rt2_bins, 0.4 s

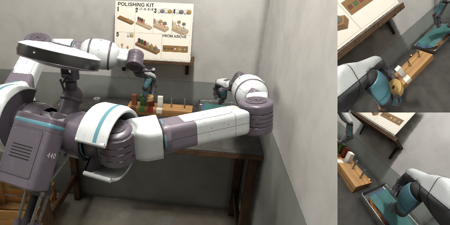R 972 -331 923, 32 20 -92, 72 58 38, 25, tips 21 35 153, 30 80 155, 5 81 154. L 827 23 934, 0 1 -100, -100 0 0, 49, tips 22 -20 153, 30 -90 155, 6 -90 155. Base. Camera -619 -655 1582, 84 33 -43, 37 -93 3

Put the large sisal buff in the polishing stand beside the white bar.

0 128 128 128 128 128 128 202 128 128 128 128 128 128 128 128 128 150 79 128 127 128 128 181 128 128 128 128 128 128 128 128 128 128 128 128
